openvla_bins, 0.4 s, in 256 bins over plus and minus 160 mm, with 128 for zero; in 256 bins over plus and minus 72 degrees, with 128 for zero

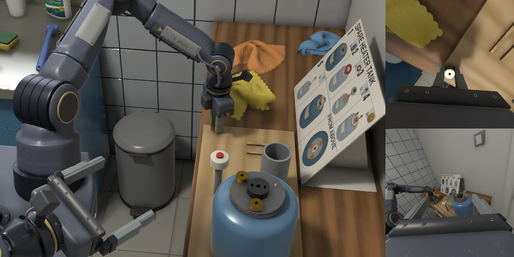R -109 94 799, 70 -35 63, 67 64 -39, 110. L 67 -10 1509, -2 75 66, 37 62 -69, 23. Base. Camera 1773, 2 -75 -66

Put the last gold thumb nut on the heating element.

128 128 128 128 128 128 255 128 121 121 128 128 128 0 128 128 128
